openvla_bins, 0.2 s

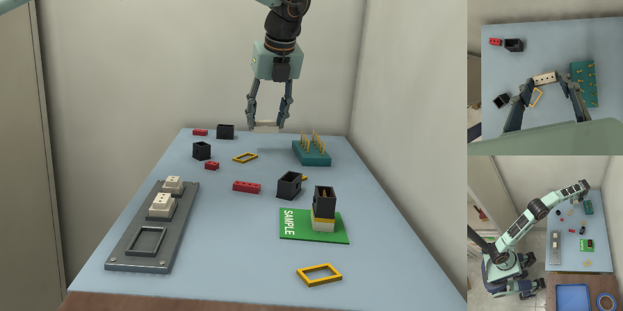R 76 -86 949, -9 76 65, 98 -4 18, 59. Base. Camera 301, 4 -95 -32

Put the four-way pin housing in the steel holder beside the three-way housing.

112 136 91 128 103 118 91 128 128 128
